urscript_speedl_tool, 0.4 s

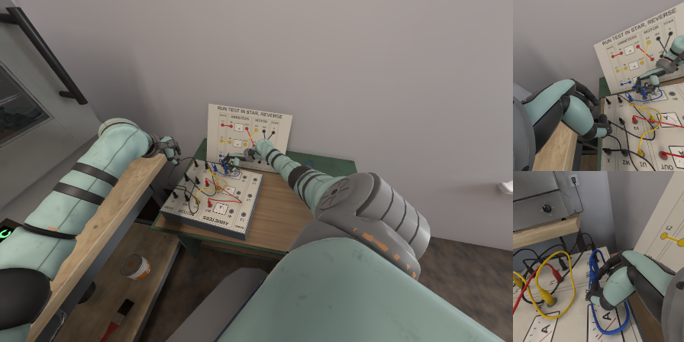R -113 595 517, -53 53 -66, -77 2 64, 3, tips 16 27 90, 16 47 92, 6 38 52. L -230 410 401, 30 95 7, 24 0 -97, 11, tips 14 -22 90, 14 -57 92, 6 -36 62. Base. Head -46 46. Camera 698, 4 75 66, 100 -5 0

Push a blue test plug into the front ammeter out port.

speedl(in_tool([0.012, 0.002, -0.009, 0.00, 0.00, 0.00]), a=5) # right
rq_move(255) # right
set_thumb([0.000, 0.000, 0.000]) # right
set_index([0.000, 0.000, 0.000]) # right
set_middle([0.000, 0.000, 0.000]) # right
speedl(in_tool([0.000, 0.000, 0.000, 0.00, 0.00, 0.00]), a=5) # left
rq_move(219) # left
set_thumb([0.000, 0.000, 0.000]) # left
set_index([0.000, 0.000, 0.000]) # left
set_middle([0.000, 0.000, 0.000]) # left
set_base([0.000, 0.000, 0.000])
set_head([0.00, 0.00])
